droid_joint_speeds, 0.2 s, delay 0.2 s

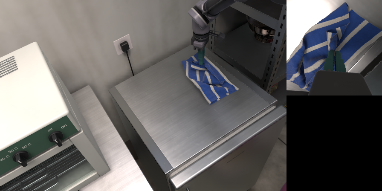R joints 61 58 -5 76 -8 54 -40, 524 -722 55, 0 0 -100, -67 -74 0, 2. Camera 821 65 843, 0 -66 -76, -96 20 -18

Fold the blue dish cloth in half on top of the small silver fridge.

[0.03, 0.11, -0.15, -0.21, 0.14, 0.10, 0.41, 0.97]
